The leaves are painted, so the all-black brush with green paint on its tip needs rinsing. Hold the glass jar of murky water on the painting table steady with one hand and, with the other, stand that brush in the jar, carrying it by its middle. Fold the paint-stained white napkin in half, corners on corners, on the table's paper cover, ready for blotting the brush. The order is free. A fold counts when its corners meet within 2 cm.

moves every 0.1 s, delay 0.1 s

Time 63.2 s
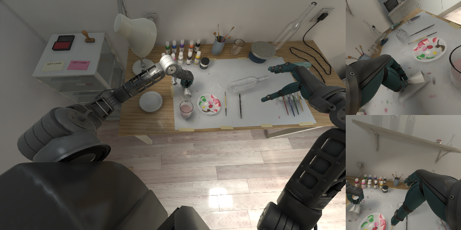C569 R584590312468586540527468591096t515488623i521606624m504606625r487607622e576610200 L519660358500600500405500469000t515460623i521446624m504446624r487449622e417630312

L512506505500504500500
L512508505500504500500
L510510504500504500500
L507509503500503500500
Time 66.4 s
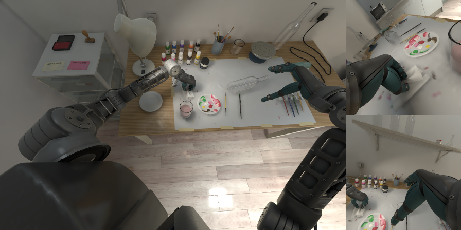C569 R584589312468586540527468591096t515488623i521606624m504606625r487607622e576610200 L523671359500600500401500490019t515470624i521436626m504436625r487435622e422630313

L499499499
L498499499
L497500499
L498498499
L499493500
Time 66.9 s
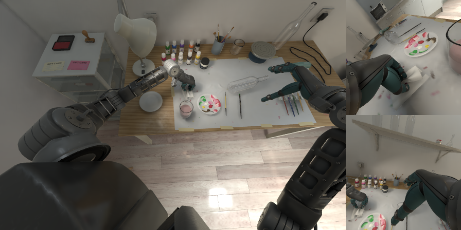C569 R584589312468586540527468591096t515488623i521606624m504606625r487607622e576610200 L522671359500600500401500490020t515471624i521436626m504436625r487435622e422630313

L499488500
L500483500
L500483500
L500487500
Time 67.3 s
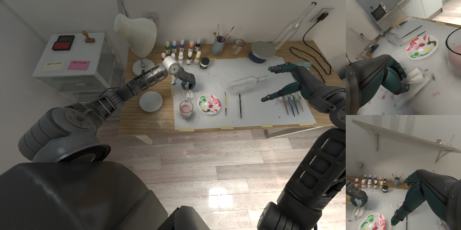C569 R584589312468586540527468591096t515488623i521606624m504606625r487607622e576610200 L522665359500600500401500490020t515471624i521436626m504436625r487435622e421629314

L500493500
L500497500
hold
hold
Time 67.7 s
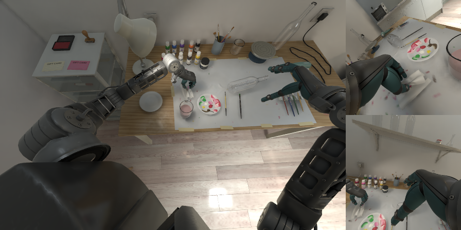C569 R584589312468586540527468591096t515488623i521606624m504606625r487607622e576610200 L522662359500600500401500490020t515471624i521436626m504436625r487435622e421628315

hold
L500503501
L501507501500499500500
L503511501500498500500
L503514502500497500500
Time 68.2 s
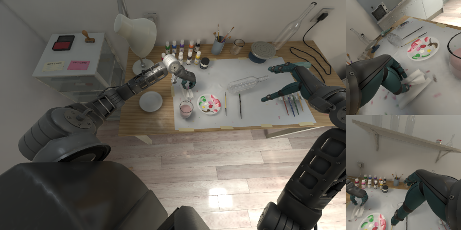C569 R584589312468586540527468591096t515488623i521606624m504606625r487607622e576610200 L522664359500600500401500489020t515471624i521436626m504436625r487435622e421628315

L503515502500497500500e505507493
L501515501500497500500
L501512500500497500500
L500508501
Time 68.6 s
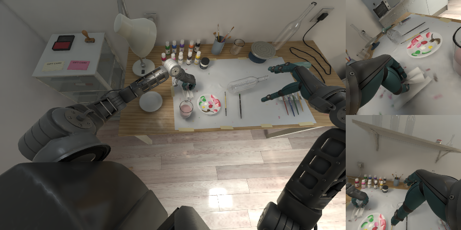C569 R584589312468586540527468591096t515488623i521606624m504606625r487607622e576610200 L523671360500600500401500484020t515471624i521436626m504436625r487435622e423631313

L500504501500499500500
hold
hold
hold
Lt500495500i500506500m500505500r500505500
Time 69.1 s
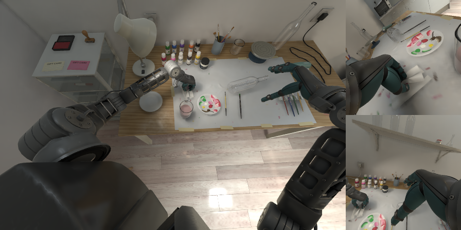C569 R584589312468586540527468591096t515488623i521606624m504606625r487607622e576610200 L523672360500600500401500483020t515471624i521436626m504436625r487435622e423631312

hold
Lt500495500i500506500m500505500r500505500
Lt500495500i500504500m500504500r500504500
Lt500496499i500503499m500502499r500507500
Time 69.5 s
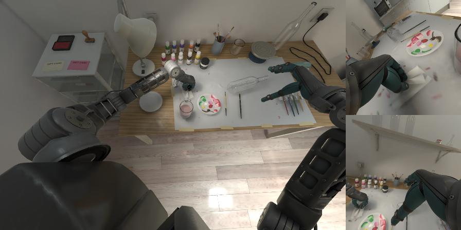C569 R584589312468586540527468591096t515488623i521606624m504606625r487607622e576610200 L523672360500600500401500483009t515466624i521442626m504441626r487440622e423631312

Lt500498500i500501500m500502500r500502500
Lm500501500
Lm500499500r500502500
Lm500501500r500499500
hold
Lm500501500
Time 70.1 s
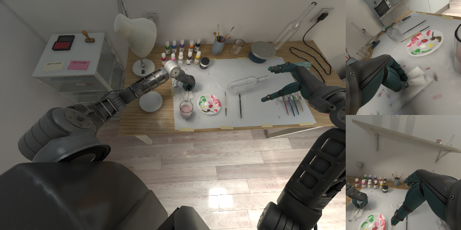C569 R584589312468586540527468591096t515488623i521606624m504606625r487607622e576610200 L523672360500600500401500483005t515463624i521443626m504443625r487445622e423631312

hold
L500499500
L500498500
L500495499500499500500
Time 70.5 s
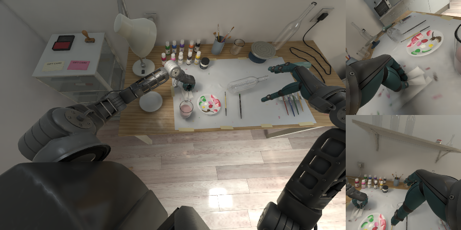C569 R584589312468586540527468591096t515488623i521606624m504606625r487607622e576610200 L523672360500600500401500483004t515463624i521443626m504444625r487443622e423631312

L500490499500498500500
L499487498500498500500
L499486498500498500500
L498488498500498500500
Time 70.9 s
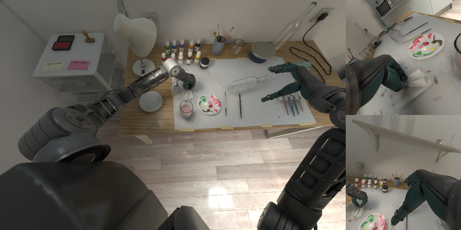C569 R584589312468586540527468591096t515488623i521606624m504606625r487607622e576610200 L523667359500600500402500480004t515463624i521443626m504444625r487443622e422631312

L498490498
L498495498
L500498499
hold
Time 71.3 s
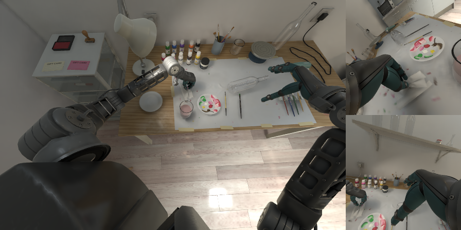C569 R584589312468586540527468591096t515488623i521606624m504606625r487607622e576610200 L522664359500600500402500479004t515463624i521443626m504444625r487443622e421630313

L500500500
hold
L500502500t500506500i500494500m500493500r500494500
L500504501
L500507501
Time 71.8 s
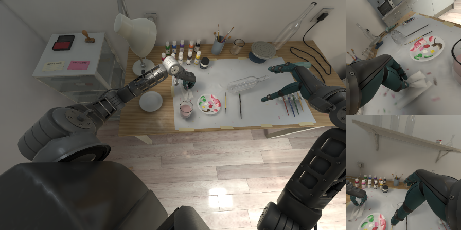C569 R584589312468586540527468591096t515488623i521606624m504606625r487607622e576610200 L522664359500600500402500479006t515464624i521442626m504443625r487442622e421630313

L500511501
L501513501
L501514501
L500512501
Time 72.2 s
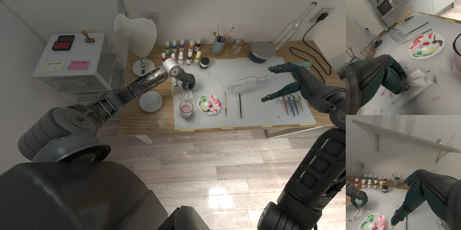C569 R584589312468586540527468591096t515488623i521606624m504606625r487607622e576610200 L523668359500600500402500479016t515469624i521437626m504437625r487437622e422631312

L500509501
L500505501
L500502500
hold
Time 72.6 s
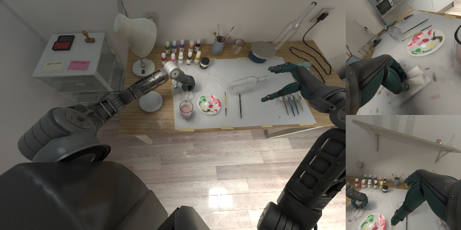C569 R584589312468586540527468591096t515488623i521606624m504606625r487607622e576610200 L523672359500600500402500479017t515469624i521437626m504437625r487437622e422632311

hold
hold
Lt500495500i500506500m500505500r500505500
hold
Lt500495500i500507500m500505500r500506500
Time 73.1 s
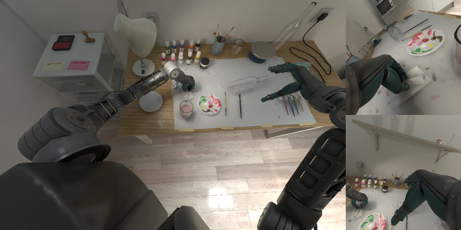C569 R584589312468586540527468591096t515488623i521606624m504606625r487607622e576610200 L523673359500600500402500479012t515467624i521440626m504439625r487439622e422632311

Lt500495500i500507500m500505500r500506500
Lt500496500i500507500m500505500r500506500
Lt500495500i500507499m500505500r500506500
Lt500495500i500507498m500505500r500506500
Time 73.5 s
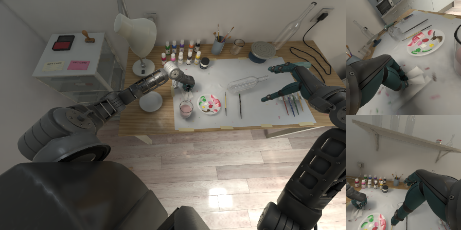C569 R584589312468586540527468591096t515488623i521606624m504606625r487607622e576610200 L523673359500600500402500479000t515461625i521447626m504446625r487446622e422632311

Lt500494500m500505500r500506500
Lt500492499m500505500
Lt500495498m500501499
Lt501490496i498508497m500503498
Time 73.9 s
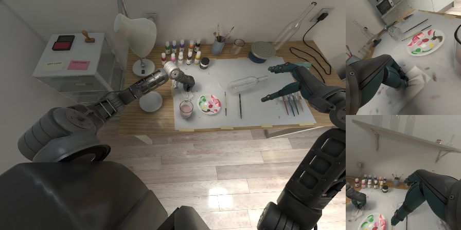C569 R584589312468586540527468591096t515488623i521606624m504606625r487607622e576610200 L523673359500600500402500479000t514461626i522449626m504450626r487453622e422632311

Lt502485495i498510496m500504498
L500499500t502483495i498510496m500504498
hold
L500495500
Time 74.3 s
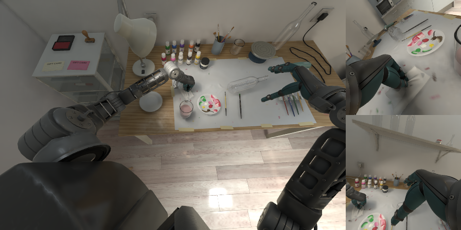C569 R584589312468586540527468591096t515488623i521606624m504606625r487607622e576610200 L523672359500600500402500479000t514460625i521449626m503450626r487453622e422632311

L500490500
L499486499
L499485498
L499487497
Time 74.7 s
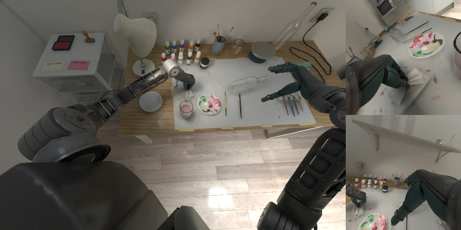C569 R584589312468586540527468591096t515488623i521606624m504606625r487607622e576610200 L522668359500600500402500479000t514459625i521449626m503449626r487453622e421631312

L499490498
L499493499
hold
hold
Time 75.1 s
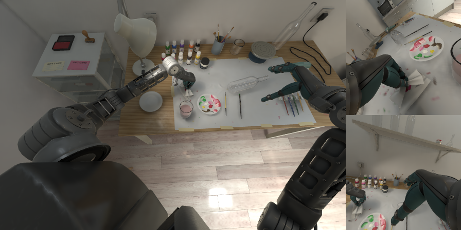C569 R584589312468586540527468591096t515488623i521606624m504606625r487607622e576610200 L522664358500600500402500479000t514459625i521449626m503449626r487453622e421630313

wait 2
L498497499500499500500
L497494498500498500500
L495491497500497500500
L495488497500497500500
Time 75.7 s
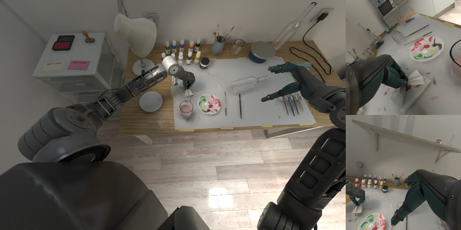C569 R584589312468586540527468591096t515488623i521606624m504606625r487607622e576610200 L521663358500600500403500478000t514459625i521449626m503449626r487453622e420630313

L495489498500498500500
L496492498500498500500
hold
hold
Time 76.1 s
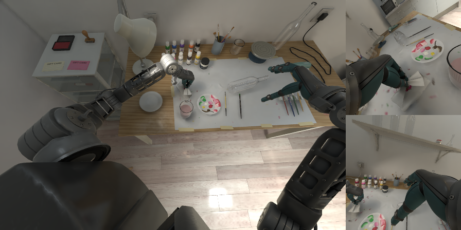C569 R584589312468586540527468591096t515488623i521606624m504606625r487607622e576610200 L519658357500600500403500474000t514459625i521449626m503449626r487453622e417629313

hold
L500499501
hold
hold
